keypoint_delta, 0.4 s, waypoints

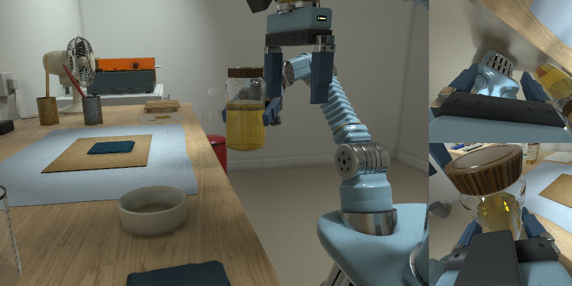R 67 129 723, -45 34 -82, -88 -1 48, 86. L 128 59 535, 0 100 0, -50 0 87, 94. Camera 221, -1 25 97, 100 2 0

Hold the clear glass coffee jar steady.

R527569515541496505544498460 L496510578528500512475501490
